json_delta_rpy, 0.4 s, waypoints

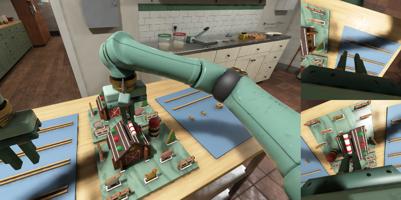R 503 -119 179, 1 0 -100, 5 100 0, 11. L 470 142 180, 0 1 -100, 0 100 1, 23. Base. Head -26 34. Camera 176 -38 478, 74 -36 -56, -44 -90 0

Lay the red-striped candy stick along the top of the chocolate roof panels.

{"right": {"position": {"x": -1.3, "y": 12.2, "z": -21.5}, "rotation": {"roll": 0.4, "pitch": -0.3, "yaw": 2.6}, "grip": 0.08}, "left": {"position": {"x": 0.2, "y": -0.5, "z": -0.1}}, "base": {"forward": 0.1, "left": -0.2, "turn_left": 0.0}, "head": {"pan": 0.1, "tilt": 0.0}}
